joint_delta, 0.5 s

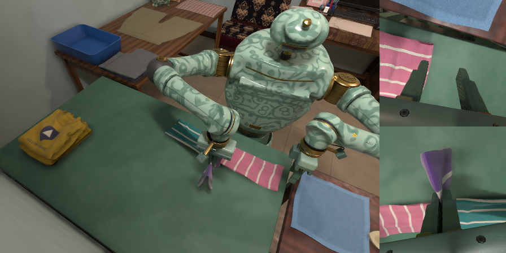R joints 127 35 -98 99 -109 110 32, 541 -150 930, 0 0 -100, -6 -100 0, 3. L joints 110 36 -78 121 131 -123 30, 485 124 910, 18 0 -98, 98 -12 17, 41. Torso joints 167. Base. Camera 912 -129 1541, -62 -18 -77, -32 95 3

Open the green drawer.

R499500500499500499500502 L498500500499498500499500 B375506450
